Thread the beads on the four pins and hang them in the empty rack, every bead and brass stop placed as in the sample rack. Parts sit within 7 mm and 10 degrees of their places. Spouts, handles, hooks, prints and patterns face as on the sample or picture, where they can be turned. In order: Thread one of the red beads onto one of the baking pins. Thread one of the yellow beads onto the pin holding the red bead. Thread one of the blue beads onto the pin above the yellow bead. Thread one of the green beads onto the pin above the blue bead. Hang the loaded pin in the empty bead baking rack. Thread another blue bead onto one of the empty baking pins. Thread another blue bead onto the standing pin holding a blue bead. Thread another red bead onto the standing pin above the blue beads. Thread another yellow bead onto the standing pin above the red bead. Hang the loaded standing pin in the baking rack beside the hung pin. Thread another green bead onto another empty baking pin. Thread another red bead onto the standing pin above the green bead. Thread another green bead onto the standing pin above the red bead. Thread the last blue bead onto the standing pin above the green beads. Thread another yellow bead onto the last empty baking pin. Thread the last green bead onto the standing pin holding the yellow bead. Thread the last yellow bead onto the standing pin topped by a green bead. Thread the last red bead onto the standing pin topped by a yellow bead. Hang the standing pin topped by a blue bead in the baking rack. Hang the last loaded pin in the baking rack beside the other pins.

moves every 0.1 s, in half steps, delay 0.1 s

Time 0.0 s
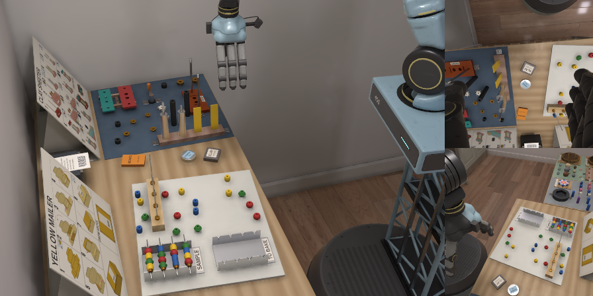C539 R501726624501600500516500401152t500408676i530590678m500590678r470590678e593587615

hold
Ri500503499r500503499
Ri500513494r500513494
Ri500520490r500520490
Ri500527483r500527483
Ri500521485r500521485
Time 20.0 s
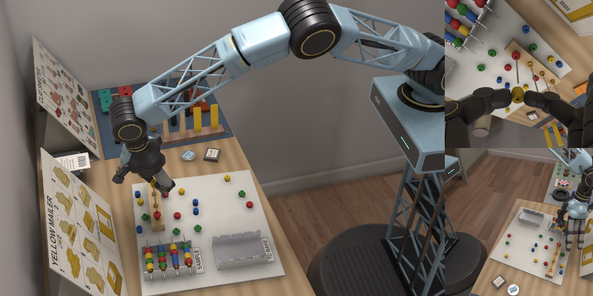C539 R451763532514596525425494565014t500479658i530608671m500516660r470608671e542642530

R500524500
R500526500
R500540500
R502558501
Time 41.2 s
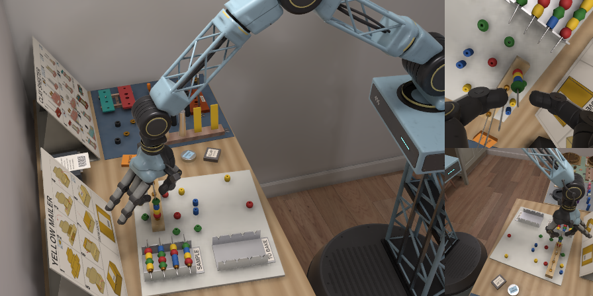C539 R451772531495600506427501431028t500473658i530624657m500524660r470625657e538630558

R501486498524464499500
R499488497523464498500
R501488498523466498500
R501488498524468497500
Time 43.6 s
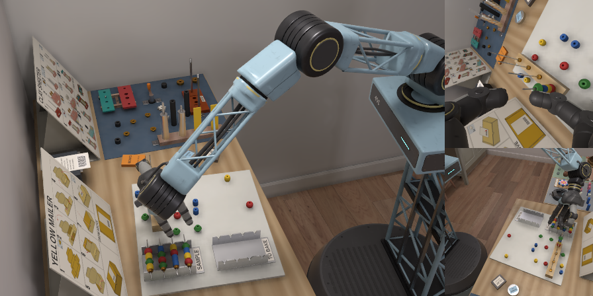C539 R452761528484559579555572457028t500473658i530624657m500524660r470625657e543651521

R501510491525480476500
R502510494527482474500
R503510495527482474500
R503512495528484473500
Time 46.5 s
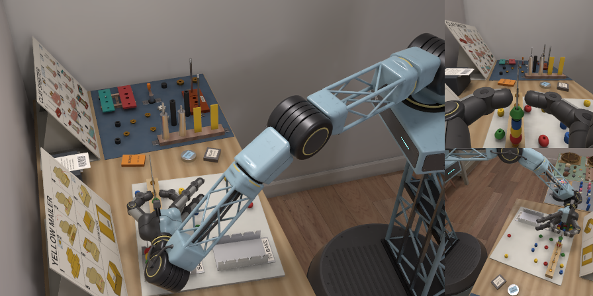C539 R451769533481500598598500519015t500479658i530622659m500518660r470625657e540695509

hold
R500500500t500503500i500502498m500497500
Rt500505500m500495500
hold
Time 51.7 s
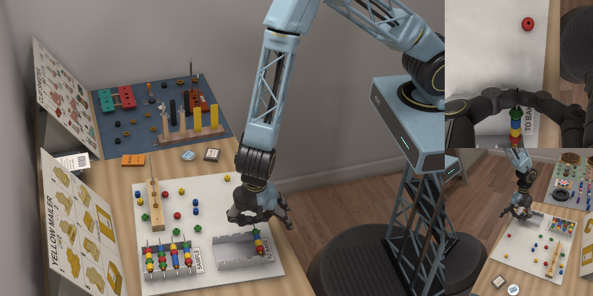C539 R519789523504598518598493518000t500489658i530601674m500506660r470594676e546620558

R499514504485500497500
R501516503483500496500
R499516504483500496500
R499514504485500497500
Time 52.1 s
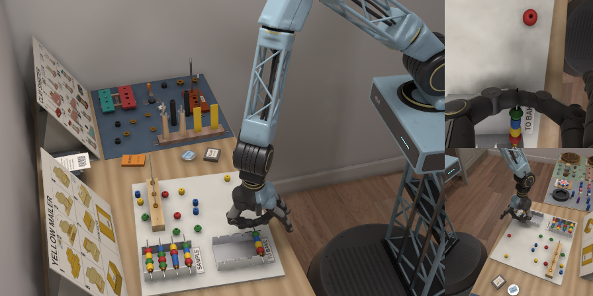C539 R519792523506599508598493518000t500489658i530601674m500506660r470594676e542622566

R499512502487500498500
R499508502489500498500t500501499m500497498
R501506503t500500499m500499500
Rt500499500m500501500
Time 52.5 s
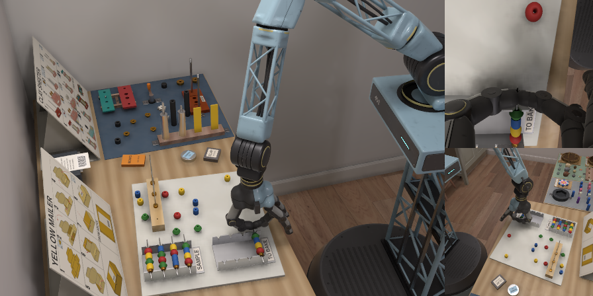C539 R519795523507600501598493519000t500488658i530601674m500506660r470594676e540624572

Rt500499500
Rt500499500m500502500
Rt500498500m500502500
R500500500t500495500i500502499m500506500r500502499
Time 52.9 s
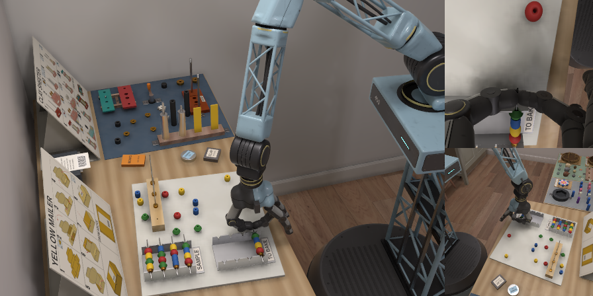C539 R519795524507600500598493519000t500487658i530601674m500507660r470594676e540624572

Rt500491500i500512492m500510500r500515492
Rt500493500i500518488m500509500r500520489
Rt500496500i500517487r500520488
Rt500499500i500512491r500515489
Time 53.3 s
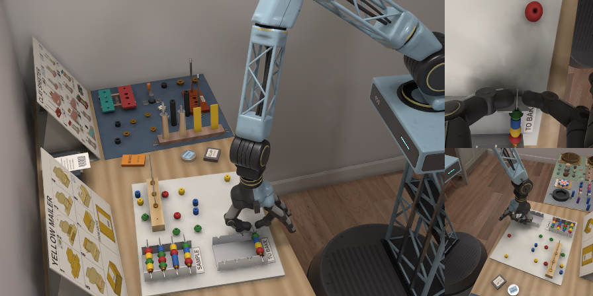C539 R519795524507600500598493519013t500480658i530614665m500517660r470611668e540624572

Ri500507494r500510492
Ri500504496r500507494
hold
Ri500503497
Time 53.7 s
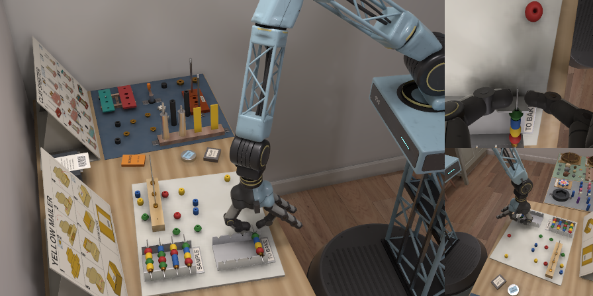C539 R519795524507600500598493519015t500480658i530620661m500518660r470623658e540624572

Ri500503497
Ri500503497
R500498500t500499500m500502500
R500484500t500495500i500503497m500505500
R498472503i500503497m500505500
R481470514
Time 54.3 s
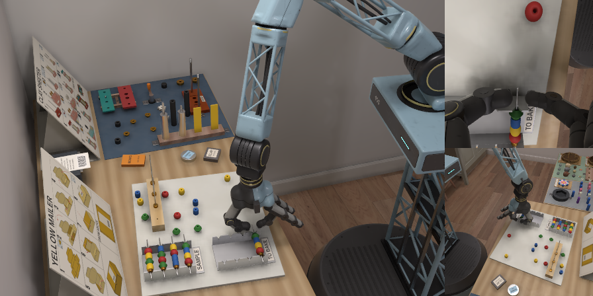C539 R519793523507600500598493519020t500477658i530617664m500521660r470624657e541622573

R463478526i500505496
R438488543504506501500
R423494554510512499500i500506495
R411498561516518498500i500505496
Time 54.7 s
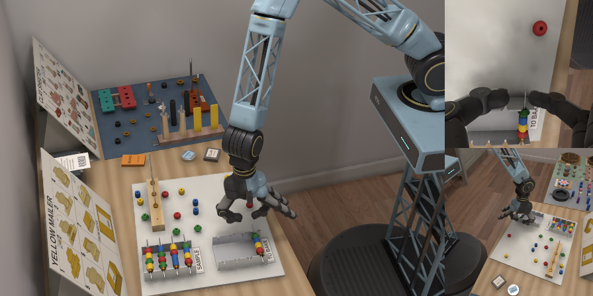C539 R511789530507600502598493516025t500475658i530620661m500523660r470624657e540623580

R409502562520522499500i500504496
R407506563522524503500
R410510563524524504500
R415516559522522503500
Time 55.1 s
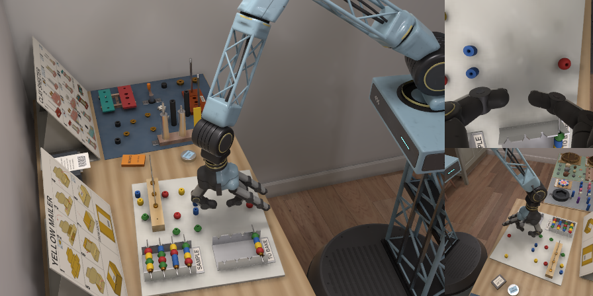C539 R492790542509599514600491500025t500474658i530624658m500523660r470624657e536629579

R422522552521520504500
R443526539517516504500
R466524523512512503500
R486516510
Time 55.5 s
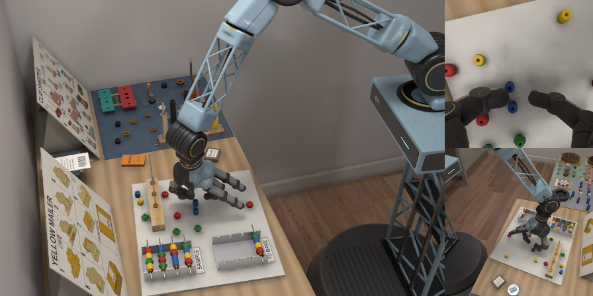C539 R479794552510596524599493486025t500474658i530624657m500523660r470624657e531638576

hold
hold
R501500498
hold
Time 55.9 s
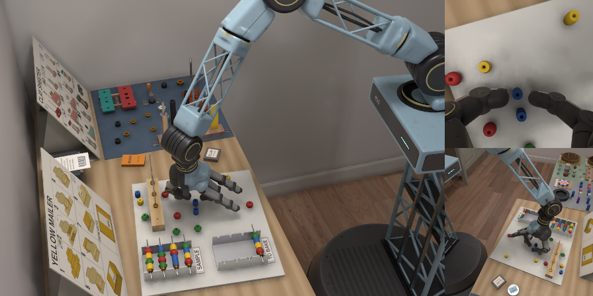C539 R478795553510596526599494485025t500474658i530624657m500523660r470624657e531638575

hold
R500510500
R501520498
R501526498
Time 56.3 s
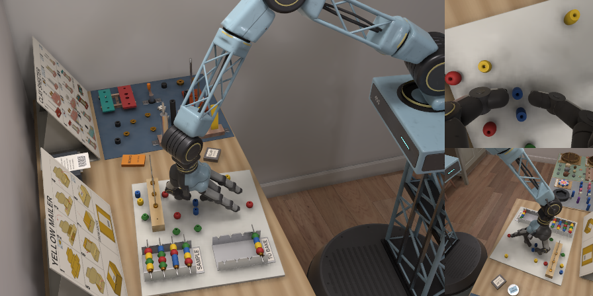C539 R478797553510596526599494485025t500474658i530624657m500523660r470624657e530640574

R500522500
hold
hold
R500500500
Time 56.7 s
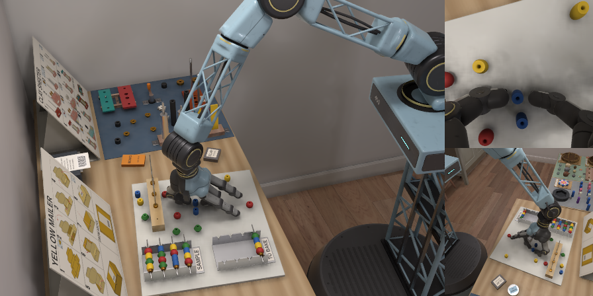C539 R478800553510596526599494485025t500474658i530624657m500523660r470624657e529642574

Rt500504500m500496500
Rt500505500m500495500
Rm500495500
Rt500504500m500495500
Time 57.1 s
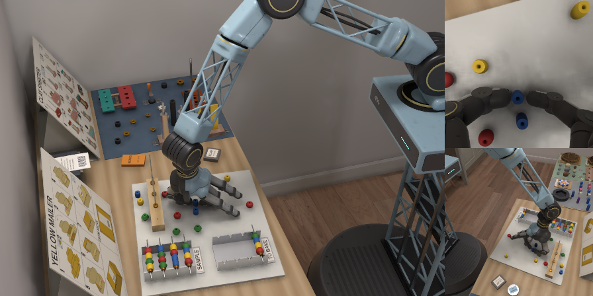C539 R478800553510596526599494485017t500478658i530624657m500519660r470624657e529642574

Rt500503500m500496500
Rt500499500m500499500
Rt500500499i500499501m500497498r500499501
Rt500502498i500494505m500494497r500495504
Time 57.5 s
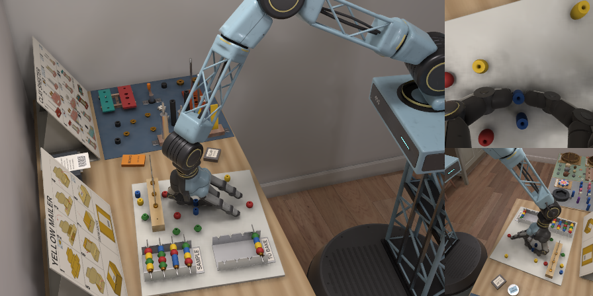C539 R478800553510596526599494485015t500479658i530624657m500517660r470624657e529642574

R500494500i500493506r500493506
R500482500t500504499i500492506r500492506
R500462500i500492506m500495498r500492506
R500442500i500492506r500492506
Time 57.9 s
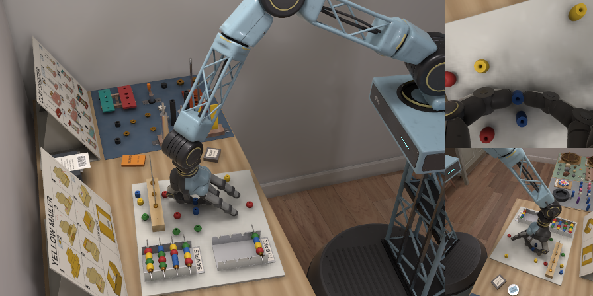C539 R478798553510596526599494485012t500480658i530616663m500515660r470616664e530641574

R497420498i500492505r500492505
R491402496t500503498i500492505r500492505
R474394492i500492505r500492505
R457396486i500492505r500492505
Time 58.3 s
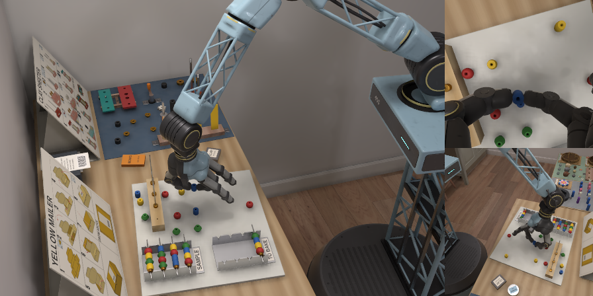C539 R475779552509596526599495485012t500480657i530606671m500516660r470606671e536629577

R441408477i500492504r500492504
R425420472i500493503r500495502
R415434470i500495502r500496501
R410452466i500497502r500496502
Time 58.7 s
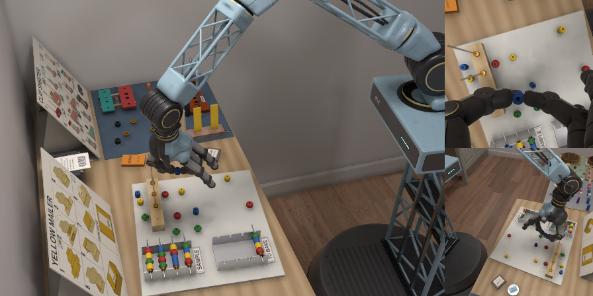C539 R464763548510596526599494485012t500480657i530597675m500516660r470598675e538627577

R421472471
R440492479502500501500
R464504488
R484506494
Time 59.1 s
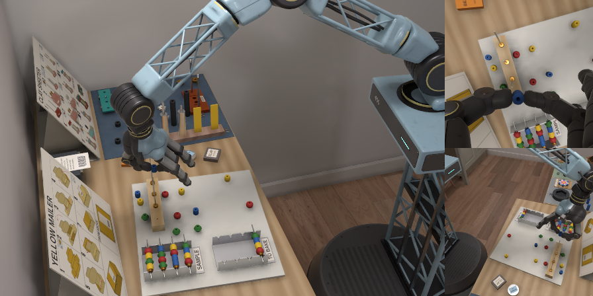C539 R450758543510596526599494485012t500480657i530595676m500516660r470595677e533636573

hold
hold
hold
R501512506
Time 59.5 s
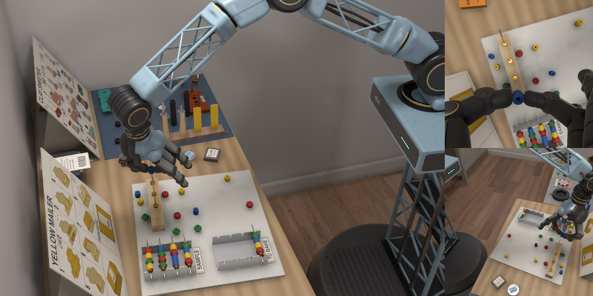C539 R448759542510596527599494485012t500480657i530595677m500516660r470594677e532637572

R502522511
R502528511
R501526506
R501524503
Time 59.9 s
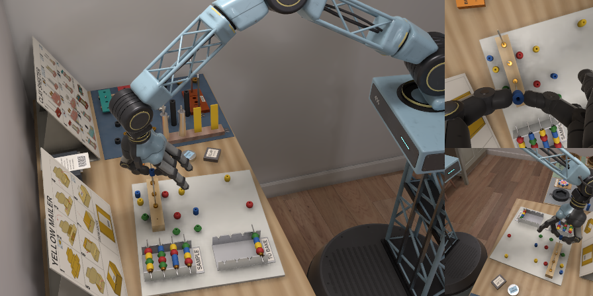C539 R449763544510596527599494485012t500480657i530595677m500516660r470594677e531639572

R500524500
R500532500
R500544500
R500560500
